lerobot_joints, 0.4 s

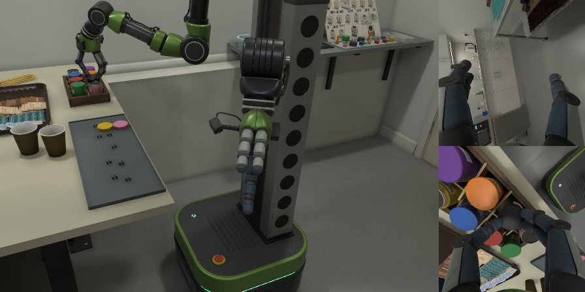R joints 25 -2 117 -10 -76 -166, 453 -412 838, 0 0 -100, -77 63 0, 30, tips 0 -24 143, 12 23 146, -12 24 146. L joints 58 -9 134 0 -102 0, 323 599 952, 48 75 -45, -25 -38 -89, 126, tips 0 75 145, 12 -74 147, -12 -74 147. Torso joints 588. Base. Camera 573 1020 1306, -36 -79 -50, -91 41 3
{"right_j1.pos": 24.6, "right_j2.pos": -2.3, "right_j3.pos": 116.8, "right_j4.pos": -9.9, "right_j5.pos": -75.8, "right_j6.pos": -166.3, "right_grip.pos": 24, "right_thumb_x.pos": 0.0, "right_thumb_y.pos": -23.5, "right_thumb_z.pos": 143.4, "right_index_x.pos": 11.5, "right_index_y.pos": 23.2, "right_index_z.pos": 146.3, "right_middle_x.pos": -11.5, "right_middle_y.pos": 23.6, "right_middle_z.pos": 146.0, "left_j1.pos": 57.5, "left_j2.pos": -8.9, "left_j3.pos": 133.7, "left_j4.pos": 0.2, "left_j5.pos": -101.7, "left_j6.pos": -0.3, "left_grip.pos": 100, "left_thumb_x.pos": 0.0, "left_thumb_y.pos": 75.2, "left_thumb_z.pos": 145.4, "left_index_x.pos": 11.5, "left_index_y.pos": -74.1, "left_index_z.pos": 146.5, "left_middle_x.pos": -11.5, "left_middle_y.pos": -74.1, "left_middle_z.pos": 146.5, "t1.pos": 587.9, "forward.pos": 0.0, "left.pos": 0.0, "turn_left.pos": 0.0}

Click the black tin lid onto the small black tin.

{"right_j1.pos": 24.6, "right_j2.pos": -2.2, "right_j3.pos": 116.6, "right_j4.pos": -9.8, "right_j5.pos": -75.9, "right_j6.pos": -166.3, "right_grip.pos": 33, "right_thumb_x.pos": 0.0, "right_thumb_y.pos": -29.7, "right_thumb_z.pos": 145.6, "right_index_x.pos": 11.5, "right_index_y.pos": 29.4, "right_index_z.pos": 146.3, "right_middle_x.pos": -11.5, "right_middle_y.pos": 28.5, "right_middle_z.pos": 146.9, "left_j1.pos": 57.5, "left_j2.pos": -9.0, "left_j3.pos": 133.6, "left_j4.pos": 0.1, "left_j5.pos": -101.7, "left_j6.pos": -0.2, "left_grip.pos": 100, "left_thumb_x.pos": 0.0, "left_thumb_y.pos": 75.2, "left_thumb_z.pos": 145.4, "left_index_x.pos": 11.5, "left_index_y.pos": -74.1, "left_index_z.pos": 146.5, "left_middle_x.pos": -11.5, "left_middle_y.pos": -74.1, "left_middle_z.pos": 146.5, "t1.pos": 587.8, "forward.pos": 0.0, "left.pos": -0.1, "turn_left.pos": 0.0}
